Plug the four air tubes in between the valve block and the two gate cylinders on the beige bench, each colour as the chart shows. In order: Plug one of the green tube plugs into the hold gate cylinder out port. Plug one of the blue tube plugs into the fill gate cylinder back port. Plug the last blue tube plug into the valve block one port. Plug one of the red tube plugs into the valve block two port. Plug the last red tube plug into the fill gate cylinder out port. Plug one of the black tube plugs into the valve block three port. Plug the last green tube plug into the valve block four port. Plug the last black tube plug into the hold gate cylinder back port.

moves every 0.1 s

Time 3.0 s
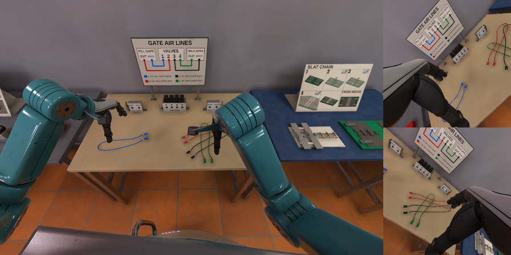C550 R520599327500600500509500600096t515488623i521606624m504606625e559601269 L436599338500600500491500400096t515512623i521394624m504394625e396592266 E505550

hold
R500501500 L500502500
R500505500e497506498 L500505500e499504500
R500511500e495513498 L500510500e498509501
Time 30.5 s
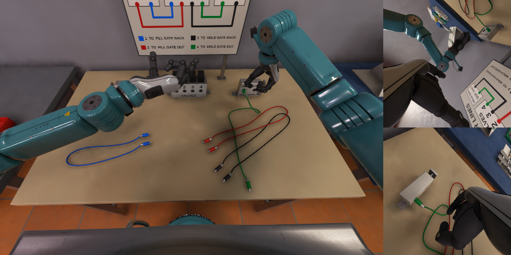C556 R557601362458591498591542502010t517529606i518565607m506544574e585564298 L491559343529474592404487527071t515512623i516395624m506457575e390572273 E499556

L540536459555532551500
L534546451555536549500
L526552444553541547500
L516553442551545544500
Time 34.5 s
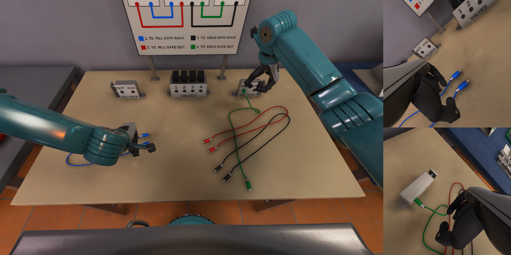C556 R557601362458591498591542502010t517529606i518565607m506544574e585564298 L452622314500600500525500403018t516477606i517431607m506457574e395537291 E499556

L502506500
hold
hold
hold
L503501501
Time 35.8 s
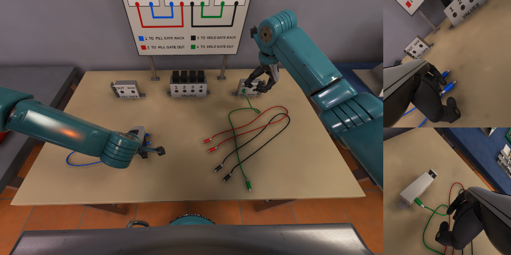C556 R557601362458591498591542502010t517529606i518565607m506544574e585564298 L457628315501600500525500403019t517477607i517429607m506457574e400543294 E499556

L502501492
L502500492
L501500495
L500501500
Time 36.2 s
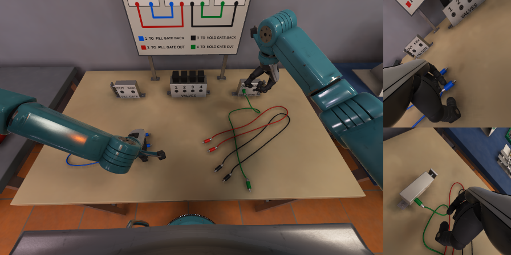C556 R557601362458591498591542502010t517529606i518565607m506544574e585565298 L458629313501600500525500403019t517477607i517429607m506457574e401544294 E499556

L499503504
L499505505
L499506503
hold
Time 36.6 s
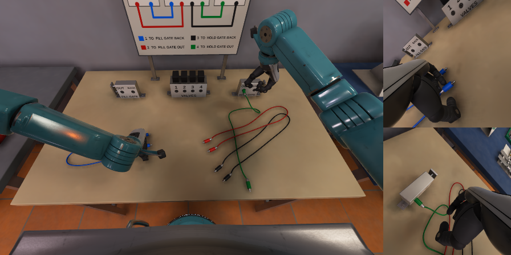C556 R557601362458591498591542502010t517529606i518565607m506544574e585565298 L457630314501600500524500403019t517477606i517429607m506457574e401545294 E499556

hold
Lt500497500i500502501
L500501500500500499500t501495500i501504501
hold
Li500505500
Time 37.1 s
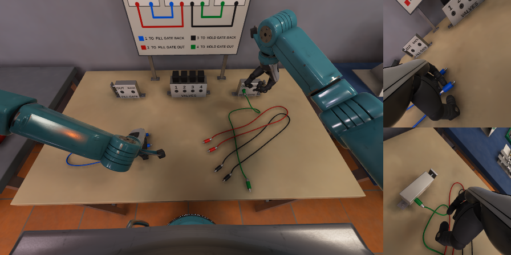C556 R557601362458591498591542502010t517529606i518565607m506544574e585565298 L458630315502600500525500403013t518473606i518433607m506457574e401545294 E499556

Li500505500
Lt500499500
Lt500498500i501504501
Lt500497500i500504501
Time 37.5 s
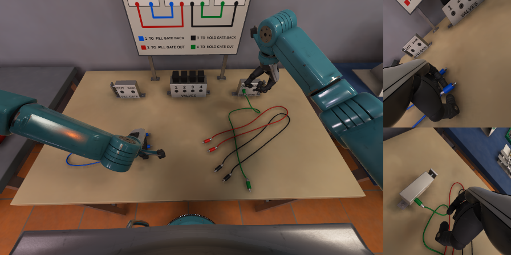C556 R557601362458591498591542502010t517529606i518565607m506544574e585565298 L458630314502600500524500403009t518471606i518437607m506457574e401545294 E499556

Lt500496500i500504500
Li500505500
Lt500497500i501505500
Lt500497500
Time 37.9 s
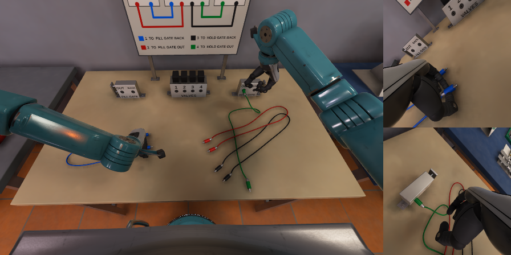C556 R557601362458591498591542502010t517529606i518565607m506544574e585565298 L458630315502600500525500403003t518467607i519442608m506457574e400545294 E499556

Lt500498500i500500501
L500500499t501495497i501506497m500500499
L500492500500497501500t501487492i502512492m500500497
L499481502499493501500t503482489i504518488
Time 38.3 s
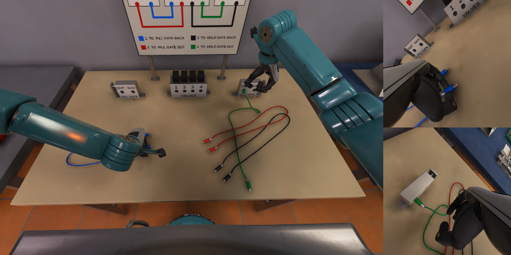C556 R557601362458591498591542502010t517529606i518565607m506544574e585564298 L457628314501600500527500404000t518465605i520444607m506457572e401544294 E499556

L496475508497485500500t502483490i503516489m500500497
L491476515496476498500t503482490i502518489m500500497
L488481521494472496500m500500497
L485487525492471495500m500500497
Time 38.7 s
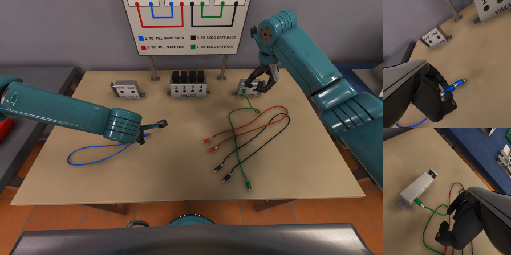C556 R557601362458591498591542502010t517529606i518565607m506544574e585564298 L454619321506600494558491419000t518464605i519444607m506457569e400539294 E499556

L484492526492472493500i504518488m500500497
L484495527492473492500
L483497527493473491500m500500497
L483498527494473490500e495500497
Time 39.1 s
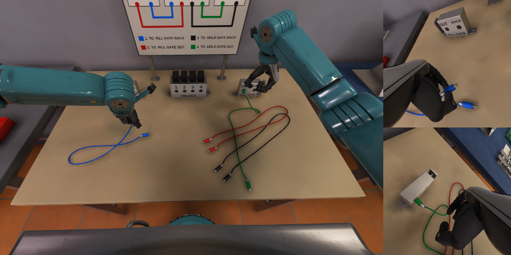C556 R557601362458591498591542502010t517529606i518565607m506544574e585564298 L447617332523597488583475451000t518464605i519444608m506457565e398539293 E499556

L482499526496473489500e496501497
L482500526497473490500m500499498
L482500526498472491500
L484500525499472493500
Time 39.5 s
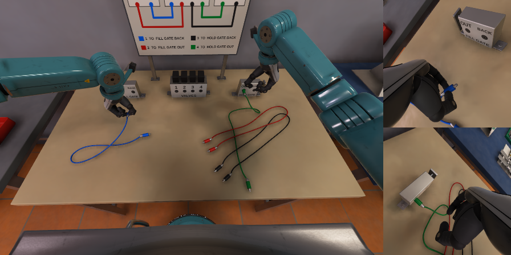C556 R557601362458591499591542502010t517529606i518565607m506544574e585565298 L440617344540592497591460489000t518464605i519444608m506456563e397540292 E499556

L487500521500477496500
L491500515501484498500
L495500508501491499500
hold
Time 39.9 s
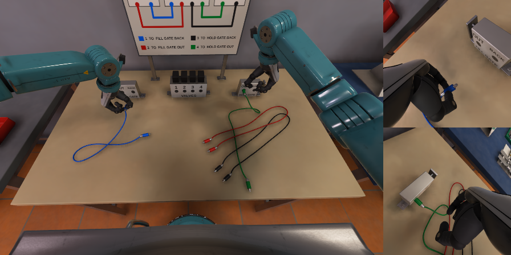C556 R557601362458591498591542502010t517529606i518565607m506544574e585565298 L437617350543590506590457508000t518464605i519444608m506456563e398542293 E499556

hold
hold
R500502500 L500499500
R500506500e500507501 Le499501501
R500511500e502513502 Le497504502
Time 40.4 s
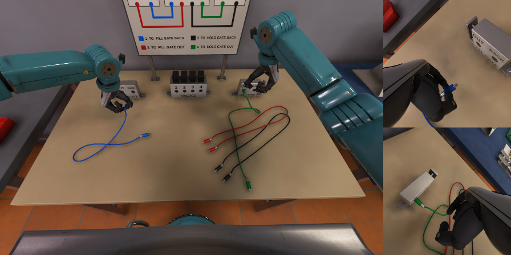C556 R557602362458591499591542502010t517529606i518565607m506544574e585565298 L437616350543590506590457507000t518464605i519444608m506456563e398541293 E499556

R500514501e504515503 Le495507502
R500512501e505512503 Le496507502
R500508500e504508502 L500500500e497506501
hold
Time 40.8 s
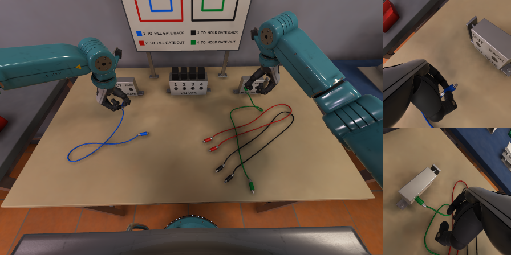C556 R557601359458591498591542502010t517529606i518565607m506544574e587565297 L437610347542590506590457507000t518464605i519444608m506456563e396538291 E499556

R500500499
hold
Lt502483491i504518487
hold
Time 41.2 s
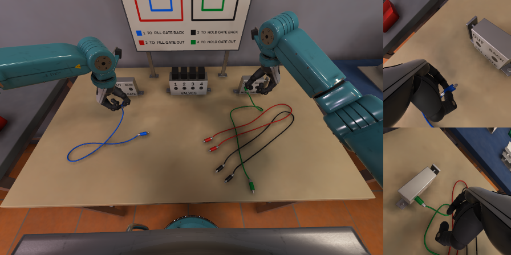C556 R557601359458591499591542502010t517529606i518565607m506544574e587565297 L437610347542590506590457507000t518464605i519444608m506456563e396538291 E499556

hold
L500501507
L500502516
L500505527499500500500
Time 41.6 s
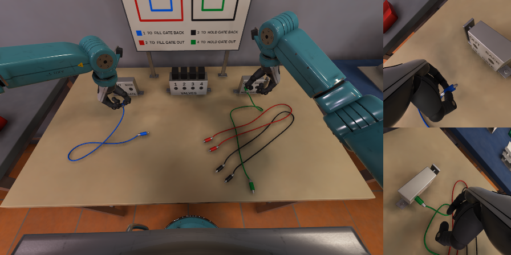C556 R557601359458591498591542502010t517529606i518565607m506544574e587565297 L437611351543590506590457507000t518464605i519444608m506456563e398539293 E499556

L499508534499499501500
L499511533
L500511527
L500508521
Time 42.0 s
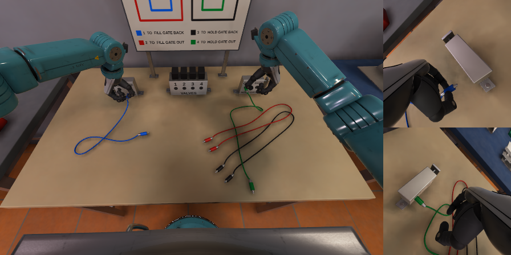C556 R557601359458591498591542502010t517529606i518565607m506544574e587565297 L437615364542591505590458509000t518464605i519444608m506456563e410543299 E499556

L500504516
L500502511
L500501508
L500500506
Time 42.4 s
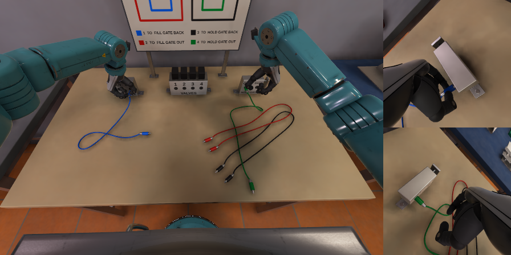C556 R557601359458591498591542502010t517529606i518565607m506544574e587565297 L437616369542591505590458509000t518464605i519444608m506456563e417545301 E499556

L499500506
L500499506500498500500
L501499507499497500500
L502499508498496500500
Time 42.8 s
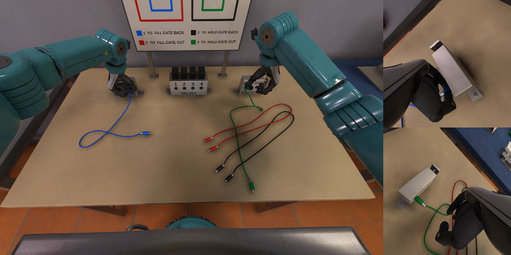C556 R557601359458591499591542502010t517529606i518565607m506544574e587565297 L437616371542591505590458511000t516464605i519444608m506456563e421545303 E499556

L503498508498496500500t504483491i504519486
L503498508
L502498508500499500500
L502499506
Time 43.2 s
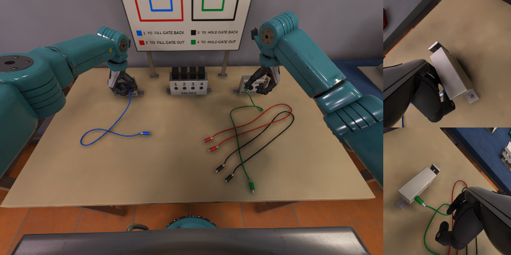C556 R557601359458591499591542502010t517529606i518565607m506544574e587565297 L437616373541591505589458516000t515464605i519444608m506456563e428546304 E499556

L502499505
L501499503502503500500
L501500499503505500500
L501500498
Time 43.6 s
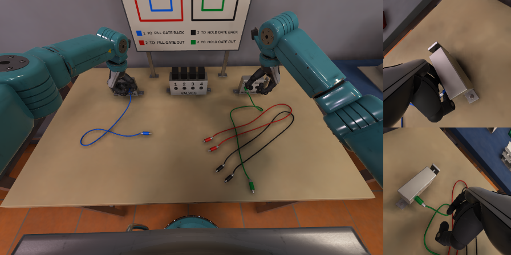C556 R557601359458591499591542502010t517529606i518565607m506544574e587565297 L437616372541591506590458513000t516464605i519444608m506456563e424546303 E499556

hold
L501500500500501500500
hold
Lt505484492
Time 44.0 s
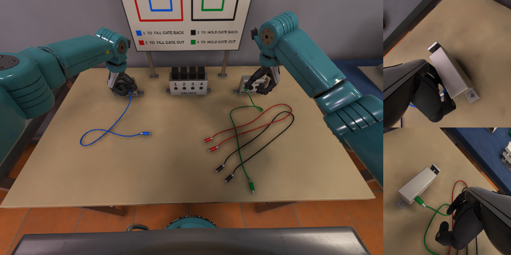C556 R557601359458591498591542502010t517529606i518565607m506544574e587565297 L437616372542591506590458511000t516464605i519444608m506456563e422545303 E499556

hold
L501500498
L501500497
hold
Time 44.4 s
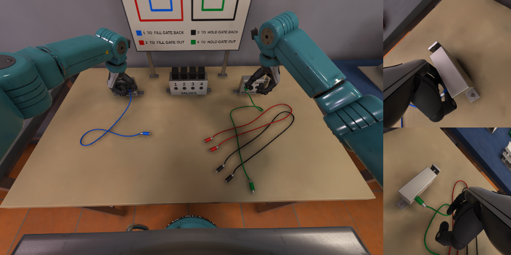C556 R557601359458591498591542502010t517529606i518565607m506544574e587565296 L437616372542591506590458511000t518465606i519444608m506456563e421545302 E499556

hold
L500500500500500500500
hold
hold
hold
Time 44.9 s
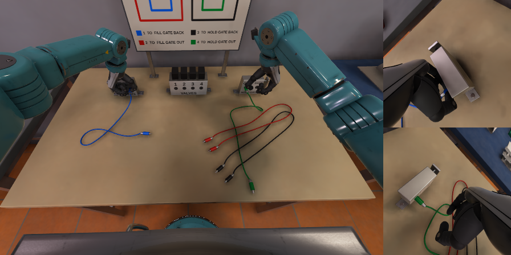C556 R557601359458591498591542502010t517529606i518565607m506544574e587565297 L437615372542591506590458511000t518465606i519445607m506456563e421545302 E499556

R507495495500497499500e511496497 L500500499t503484492i503517487
R515490488500493498500e524490493 L501501498t501493497i501508495
R524484480501490495500e536483488 Lt500501500i500501500
R530480474501488491500e541476485 Lt500501500i500499500
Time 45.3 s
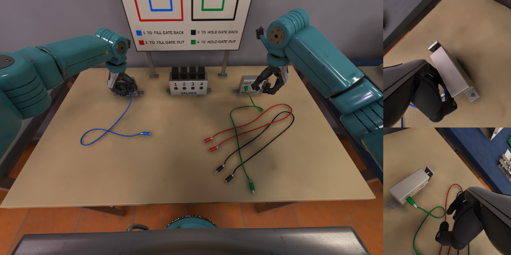C556 R563597354462592496592539510010t517529606i518565607m506544574e596561294 L437616371542591506590458511001t518466606i519444608m506456563e421545302 E499556

R532478470502486487500e541471482 Lt500501500i500498500
R532477470503486485500e538470480 L500499499t500502500i500498499
R532478470504486484500e535471477 L499494497t500504500i500497500
R532478470504486485500e533473474 L497487495t499507500i499492499m500501505
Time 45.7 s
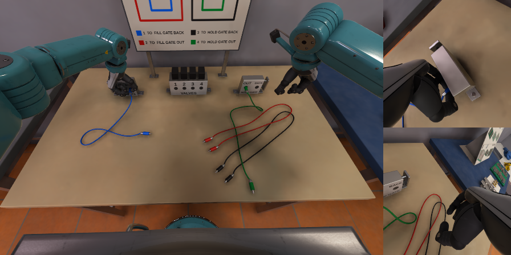C556 R578588342483598495594518531010t517529606i518565607m506544574e613549285 L437615371542591506590458511005t518468606i519441608m506456563e420544302 E499556

R532477470504486487500e532471469 L497480492500504500500t499504500m500500506
R531479471504486489500e531472464 L499477488499509500500t499501500i499495500m500500506
R526483476503489493500e525480466 L501476485499518502500i500499500m500500506
R519488482501492497500 L502478482500525503500m500501505
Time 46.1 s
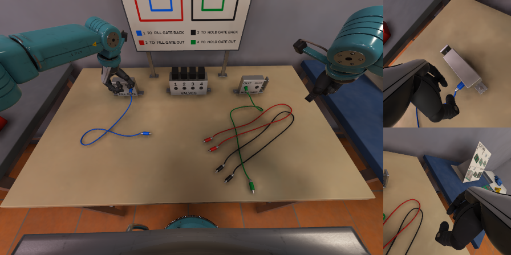C556 R591580330499600500587500549010t517529606i518565607m506544574e625538271 L436605366541591500591459498011t517472606i518434607m506456570e411538300 E499556

R510493491 L503481480501527505500i500501500
L505485477501527506500m500500502
L508491475502527507500
L509496474503527508500
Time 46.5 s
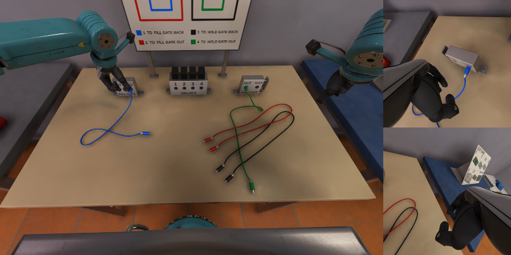C556 R594578328500600500585500552010t517529606i518565607m506544574e628537267 L438599356530595488586468461010t517471606i518435607m506457574e401532294 E499556

L510500473504527508500
L510503473505527507500
L510506474506527507500
L510508474506526506500
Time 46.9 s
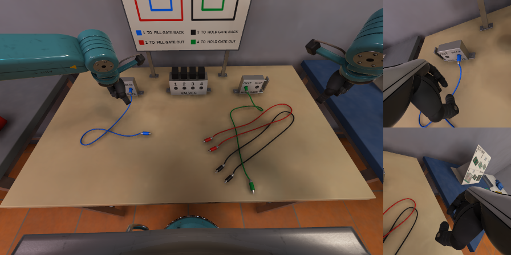C556 R594578328500600500586500552010t517529606i518565607m506544574e628537267 L442600344513598487566482428010t517471606i518435607m506457574e395531290 E499556

L510510474506526505500
L510511474507527504500
L511513474507527503500
L511515475506527502500e487505488
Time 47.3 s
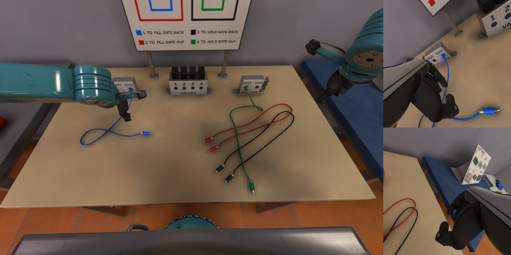C556 R594578328500600500586500552010t517529606i518565607m506544574e628537267 L446605333502600495534494406010t517471606i518435607m506457574e388533285 E499556

L511519479505528501500e488507488
L511521483503527501500e490509490
L510522489501519500500e497512496
L508521496500510499500e501511501
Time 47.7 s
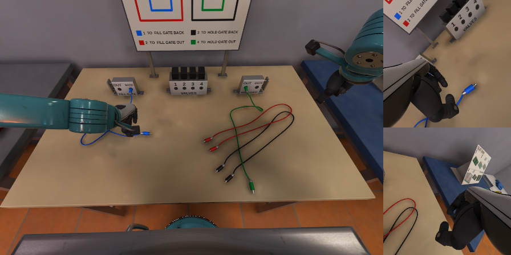C556 R594578328500600500586500552010t517529606i518565607m506544574e628537267 L450613326499600500498500400010t517471606i518435607m506457574e385537282 E499556

L505513499500504499500e502506502
hold
L500500500
hold
